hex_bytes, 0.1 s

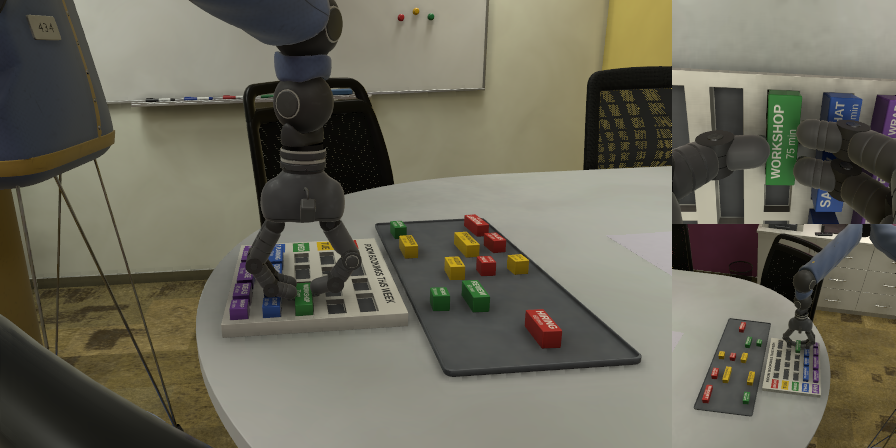R -57 323 727, -5 100 -1, -100 -5 -7, 18, tips 0 -22 158, 15 18 160, -15 18 160. Base. Camera 359, -1 29 96, 100 3 0

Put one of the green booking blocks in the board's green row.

8007F77B98187FB800DAB8008008008008197FF800800800800800800
